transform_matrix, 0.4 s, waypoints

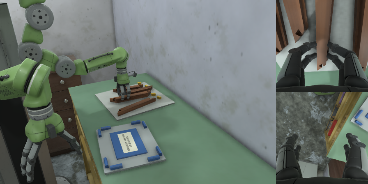R 632 -65 205, 0 0 -100, 0 100 0, 126, tips 18 -74 147, 18 74 147, -18 74 147, -18 -74 147. L 190 556 37, 0 0 -100, 93 -38 0, 24, tips 18 20 146, 18 -20 146, -18 -20 146, -18 20 146. Base. Camera 1204 -241 653, -68 61 -42, 69 73 -5
right matrix: -1.000 0.000 -0.002 0.632 0.000 1.000 -0.001 -0.065 0.002 -0.001 -1.000 0.205; gripper: 0.126; thumb: 0.018 -0.074 0.147; index: 0.018 0.074 0.147; middle: -0.018 0.074 0.147; ring: -0.018 -0.074 0.147
left matrix: 0.377 0.926 -0.003 0.190 0.926 -0.377 -0.003 0.556 -0.004 -0.001 -1.000 0.037; gripper: 0.024; thumb: 0.018 0.020 0.146; index: 0.018 -0.020 0.146; middle: -0.018 -0.020 0.146; ring: -0.018 0.020 0.146
base: 0.000 0.000 0.000

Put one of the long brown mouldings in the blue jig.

right matrix: -1.000 0.000 -0.001 0.632 0.000 1.000 0.000 -0.065 0.001 0.000 -1.000 0.205
left matrix: 0.401 0.916 0.001 0.197 0.916 -0.401 0.003 0.555 0.003 -0.001 -1.000 0.071; gripper: 0.009; thumb: 0.018 0.000 0.137; index: 0.018 0.008 0.133; middle: -0.018 0.008 0.133; ring: -0.018 -0.007 0.134
